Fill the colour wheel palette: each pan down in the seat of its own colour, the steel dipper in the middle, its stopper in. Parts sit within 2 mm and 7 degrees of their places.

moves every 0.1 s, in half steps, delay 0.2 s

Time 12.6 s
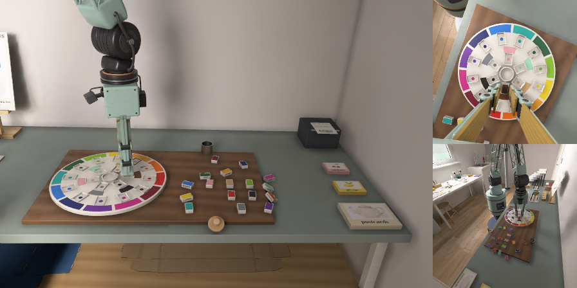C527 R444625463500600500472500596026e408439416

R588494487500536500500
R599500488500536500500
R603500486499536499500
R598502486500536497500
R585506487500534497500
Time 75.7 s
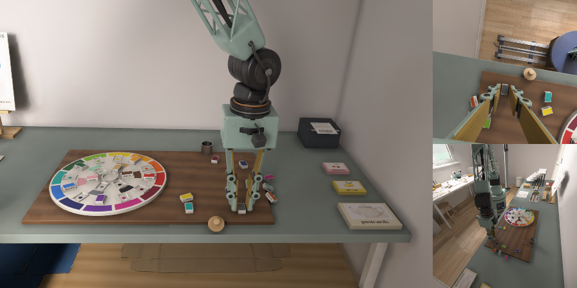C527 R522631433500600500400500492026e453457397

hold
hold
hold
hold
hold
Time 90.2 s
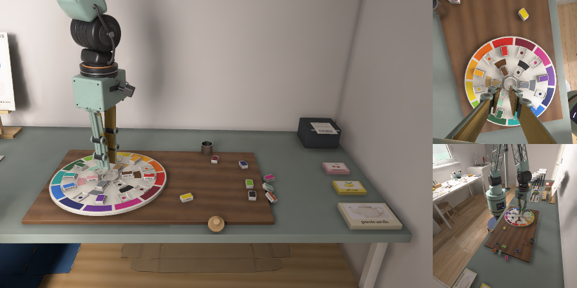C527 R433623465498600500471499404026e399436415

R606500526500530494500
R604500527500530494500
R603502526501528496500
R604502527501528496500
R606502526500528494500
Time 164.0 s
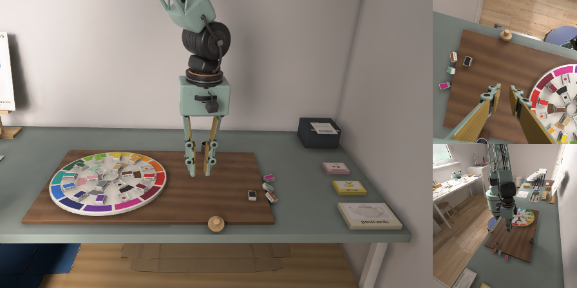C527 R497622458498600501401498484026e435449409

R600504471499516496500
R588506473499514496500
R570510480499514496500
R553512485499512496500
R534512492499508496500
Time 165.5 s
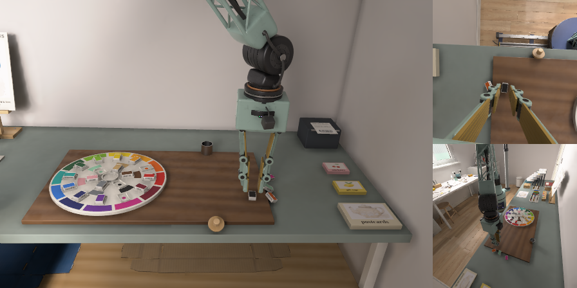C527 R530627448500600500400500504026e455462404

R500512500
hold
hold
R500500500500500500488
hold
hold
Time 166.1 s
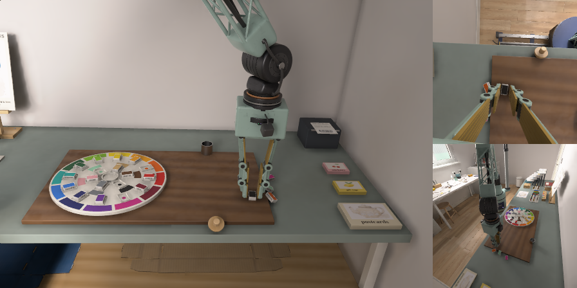C527 R530631448500600500400500504026e457464405

hold
hold
R500500500500500500494
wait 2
R500480500
R497460500500496500500
R480454500500488500500
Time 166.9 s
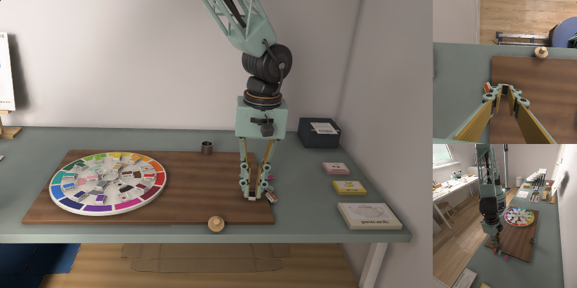C527 R530631448500600500400500504018e457464405

R458466502500480500500
R431478503500474500500
R411486505499474501500
R399494505499476501500
R397498505499476504500
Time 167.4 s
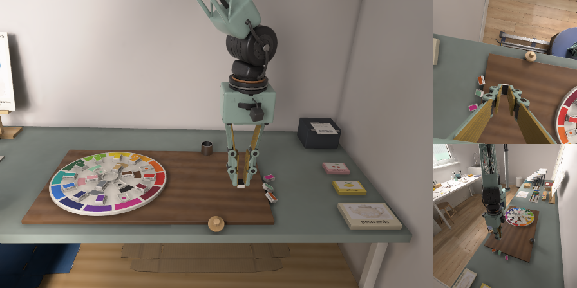C527 R519622448501600501401501488018e448456403

R394500505499474504500
R394502505499474504500
R395500504500474503500
R395498504501476504500
R394500505500476506500
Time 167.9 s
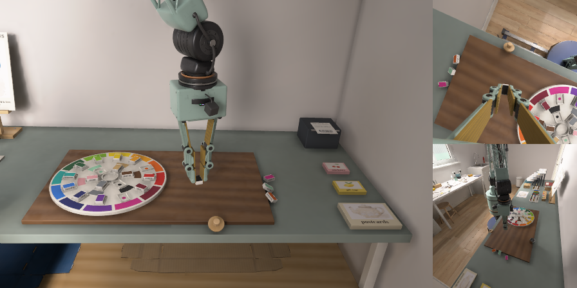C527 R491621449502600500406502465018e432445404

R395500507499474504500
R395500507499474504500
R395500504500476506500
R404504504500476506500
R414506506500476506500
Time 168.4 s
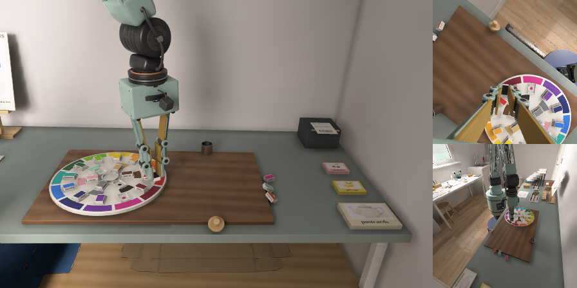C527 R462621451503600500417502444018e416438405

R429510504499476504500
R448512503499480504500
R467514501500486506500
R482512501501490504500
R491508503
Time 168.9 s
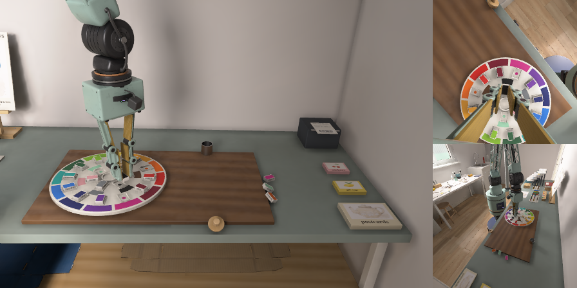C527 R443623452502600500431501428018e406435408

hold
R500502500
hold
hold
hold
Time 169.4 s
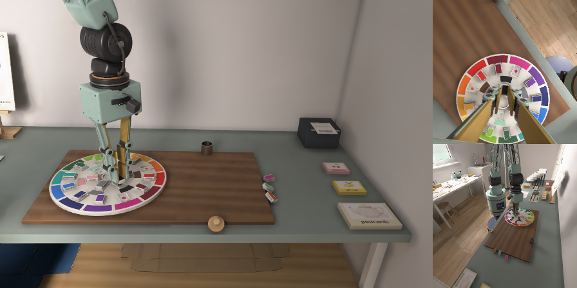C527 R441625452500600500433500426018e406436409

R501504501
R501508501
R500512500
R500510500
R500508500
R500506500
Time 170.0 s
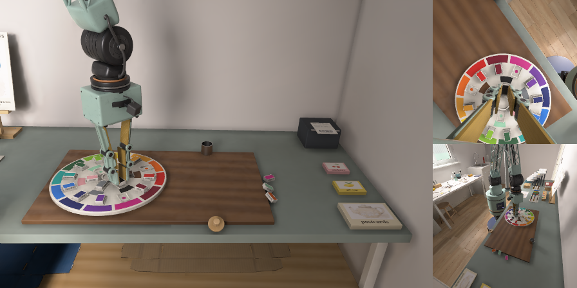C527 R441627452500600500433500426018e407437410

R500504500
hold
hold
R500500500500500500510
R500500500500500500508
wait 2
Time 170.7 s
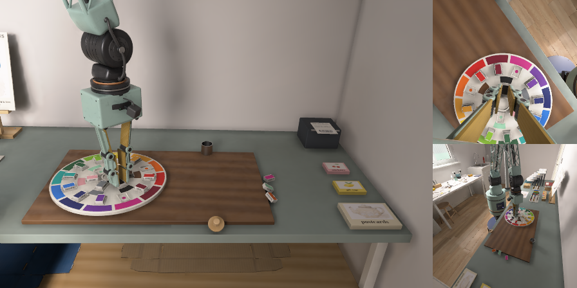C527 R441628452500600500433500426018e408437411

R500494500
R500484500500502500500
R508476503500510500500
R523478506500524500500
R542486509500534500500
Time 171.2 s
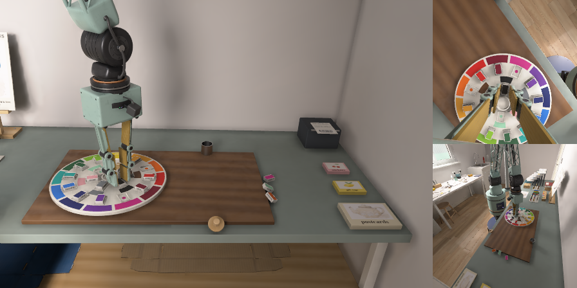C527 R441626452500600500433500426026e407436410

R562492512500538500500
R576496515499538501500
R582500518499538499500
R583500520500538497500
R582500518500536497500
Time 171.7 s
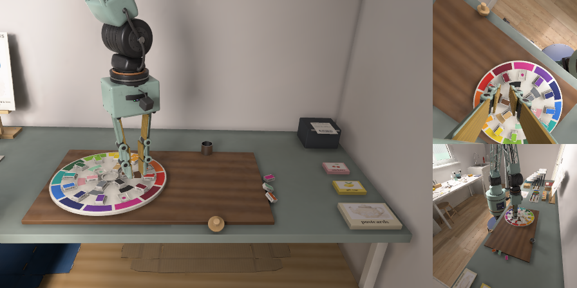C527 R454623455499600500414499449026e412438409

R583500517500536497500
R582502518500538497500
R582502518501538496500
R582500518501536496500
R582500518500536497500
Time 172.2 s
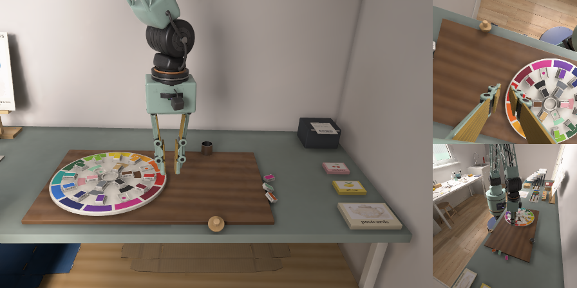C527 R476622460498600500402498483026e425444411

R583500520500536497500
R585502518501538496500
R582500518501538496500
R582500518501536496500
R582502518500536497500
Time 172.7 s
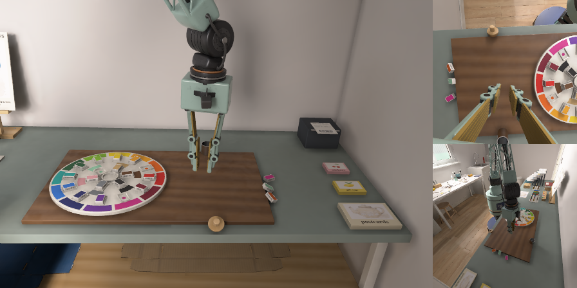C527 R496622464498600500401498514026e437453413

R582500518500536497500
R583502520501538496500
R582500518501538496500
R582500518501536496500
R579506518500536497500
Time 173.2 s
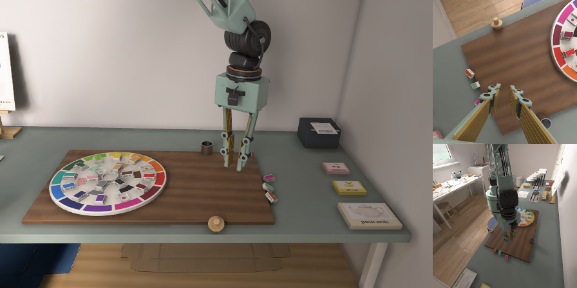C527 R521622470498600500414499551026e449463416

R572510517500536497500
R561516514501536496500
R546518511501532496500
R532520508501526496500
R520522506501518496500
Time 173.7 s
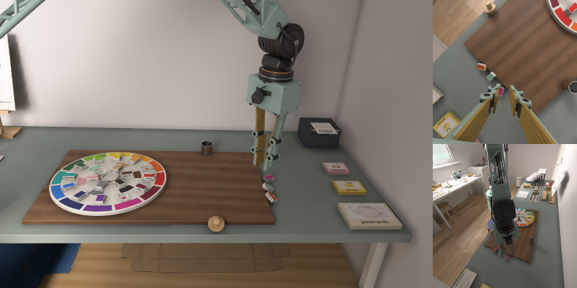C527 R541624474498600499437499577026e461476419

R510516502501510496500
R504510501
hold
hold
hold
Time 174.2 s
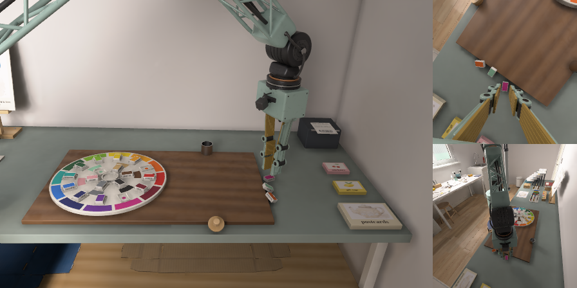C527 R546628475500600500449500586026e464481420

R499512499
R499524499
R500528500
R500520500
R500510500
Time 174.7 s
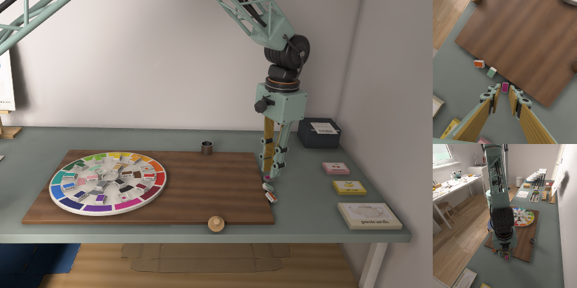C527 R546631475500600500449500586026e465481420

R500506500
hold
R500500500500502500488
hold
R500500500
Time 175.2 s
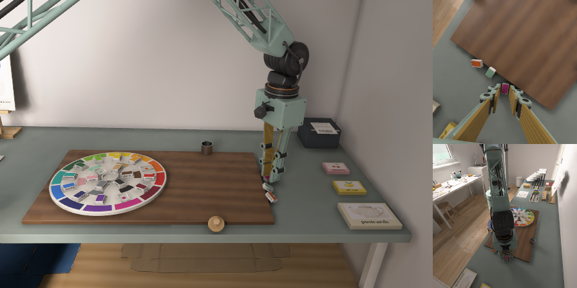C527 R546634475500600500449500586026e465483421

hold
hold
R500500500500500500494
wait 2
R500474500
R496446499500504500500
R482438493500518500500
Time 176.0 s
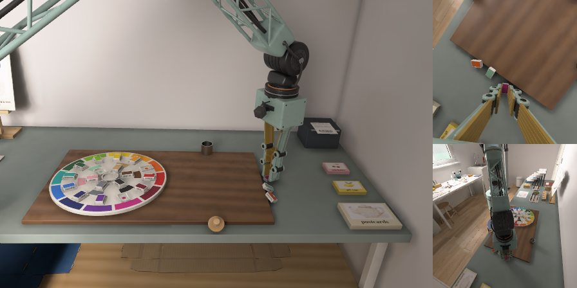C527 R546634475500600500450500586018e465483421

R463456485499530501500
R441474476499534501500
R421484470499536501500
R410494464500536503500
R406498463499534504500
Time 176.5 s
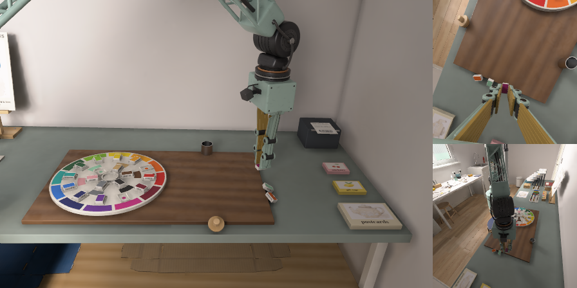C527 R539622472501600500467500594018e457471417

R407498462499534504500
R407498462499536504500
R407500462499536504500
R407500464499536504500
R407500464497536506500
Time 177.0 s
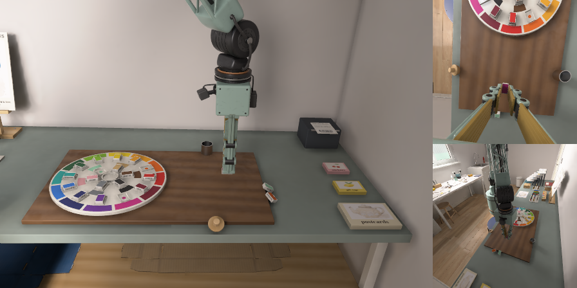C527 R512621461502600501504499600018e443456411

R407500462497536506500
R409500463499534504500
R406500463499534504500
R406500463499536504500
R409500463499536504500
